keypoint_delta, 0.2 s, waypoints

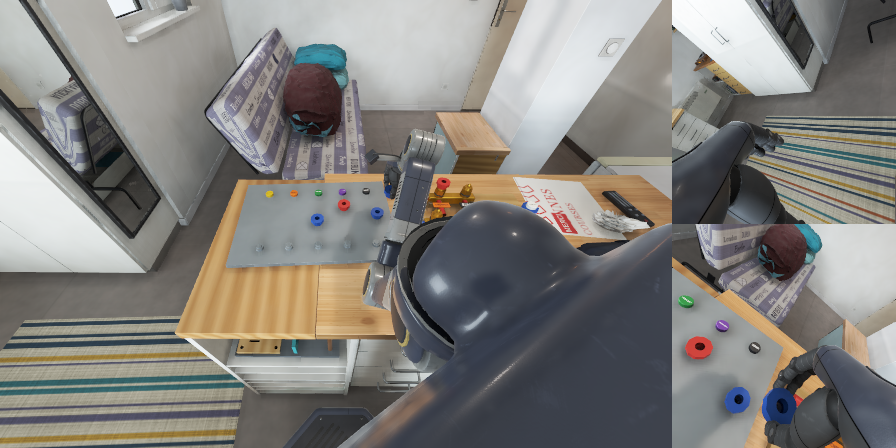R 165 497 586, 0 100 0, -2 0 100, 32, tips 15 22 124, 25 68 126, 7 70 125, -10 42 56, -22 42 51. L -508 485 -36, 0 100 0, 71 0 -71, 96, tips 15 12 123, 21 -106 124, 4 -106 125, -13 -107 122, -28 -104 102. Base. Head -45 48. Camera 1550, 0 74 67, 100 0 0

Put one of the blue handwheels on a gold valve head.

R548491488496499515506499485t501517496i499491498m500491497r500500500l500500500 L500500500500500500500500500 B500500500
